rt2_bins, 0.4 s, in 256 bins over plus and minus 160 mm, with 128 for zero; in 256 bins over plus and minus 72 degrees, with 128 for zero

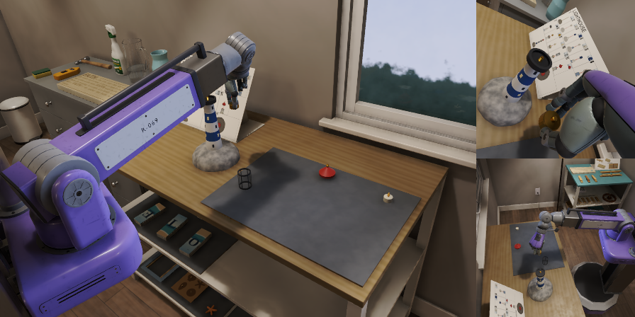R 616 224 1070, 0 -1 -100, 39 92 -1, 22, tips 16 26 122, 24 64 123, 6 64 122, -8 29 65, -17 31 57. Camera 23 -703 1565, 45 71 -54, 81 -58 -9

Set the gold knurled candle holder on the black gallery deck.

0 124 198 139 128 128 146 235 128 128 128 128 128 128 128 128 128 128 128 128 128 128 128
